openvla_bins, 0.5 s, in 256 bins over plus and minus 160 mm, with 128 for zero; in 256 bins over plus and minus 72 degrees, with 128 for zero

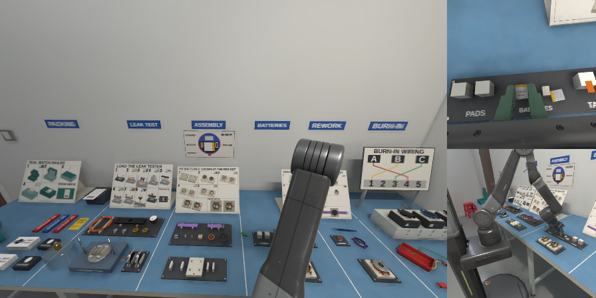R 299 445 776, 2 48 88, 100 1 -3, 18. Base. Camera 742, 0 -94 -35

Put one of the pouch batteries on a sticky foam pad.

116 138 45 113 128 128 30 128 128 128
